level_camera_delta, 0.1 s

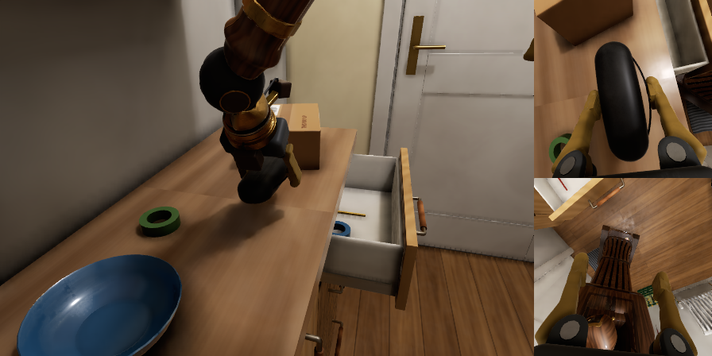R 468 77 574, 0 100 0, 89 0 45, 100. L -6 238 490, 17 82 54, 95 0 -30, 68. Camera 486, -2 45 89, 100 4 0

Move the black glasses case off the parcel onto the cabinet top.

R500500500500500500500 L496534474500500500491
